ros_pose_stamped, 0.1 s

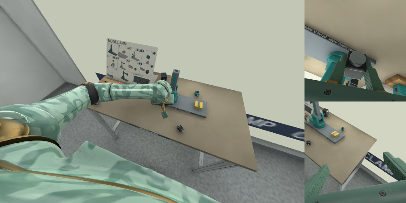R 290 -471 353, 77 40 -50, 61 -69 38, 110. L 484 92 96, 42 -3 -91, -21 97 -13, 33. Base. Head 21 52. Camera 125 27 580, 57 22 -79, 36 -93 0
right_pose: {position: {x: 0.2899, y: -0.4707, z: 0.3527}, orientation: {x: -0.772, y: -0.393, z: -0.501, w: 0.006}}
right_gripper: {position: 0.1100}
left_pose: {position: {x: 0.4837, y: 0.0920, z: 0.0960}, orientation: {x: -0.120, y: 0.969, z: -0.043, w: 0.211}}
left_gripper: {position: 0.0334}
base: {forward: 0.0000, left: 0.0000, turn_left: 0.000}
head: {pan: 0.367, tilt: 0.909}

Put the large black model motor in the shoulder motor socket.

right_pose: {position: {x: 0.2900, y: -0.4707, z: 0.3526}, orientation: {x: -0.771, y: -0.393, z: -0.501, w: 0.006}}
left_pose: {position: {x: 0.4931, y: 0.0814, z: 0.0955}, orientation: {x: -0.048, y: 0.973, z: -0.022, w: 0.225}}
left_gripper: {position: 0.0285}
